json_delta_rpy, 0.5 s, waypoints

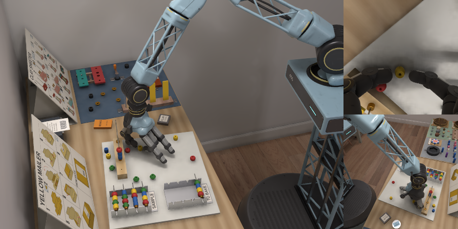R 765 -30 22, -2 2 -100, -79 62 3, 28, tips 0 -27 158, 30 125 157, 0 24 160, -30 125 157. Camera 841 1237 1228, -12 -76 -63, -99 16 0

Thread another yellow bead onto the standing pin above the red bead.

{"arm": {"position": {"x": 0.1, "y": 0.0, "z": -6.2}, "rotation": {"roll": 0.0, "pitch": -0.1, "yaw": -0.1}, "grip": 0.12, "thumb": {"thumb_x": 0.0, "thumb_y": 5.0, "thumb_z": 0.0}, "index": {"index_x": 0.0, "index_y": 0.1, "index_z": 0.2}, "middle": {"middle_x": 0.0, "middle_y": -5.1, "middle_z": 0.0}, "ring": {"ring_x": 0.0, "ring_y": -0.3, "ring_z": 0.0}}}
